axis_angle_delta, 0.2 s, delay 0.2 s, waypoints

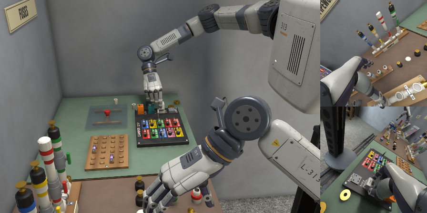R 427 -433 57, -16 1 -99, -1 100 1, 12, tips 15 29 124, 15 66 125, 6 45 63, -10 43 57, -22 41 52. L 471 298 203, 0 1 -100, -100 0 0, 96, tips 15 12 123, 21 -106 124, 4 -106 125, -13 -107 122, -28 -104 102. Base. Camera 557 707 629, -10 -88 -46, -99 11 0

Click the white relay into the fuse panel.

right position: -0.2 0.1 -0.4; rotation: -0.18 -0.92 -0.34 0.4; gripper: 0.0; thumb: 0.1 1.7 -0.6; index: 0.3 -1.8 -0.6; middle: 0.0 -0.1 0.1; ring: 0.0 0.0 0.0; little: 0.0 0.0 0.1
left position: 0.0 -0.1 0.0; rotation: -1.00 0.03 0.07 0.4
base: 0.0 0.0 0.0
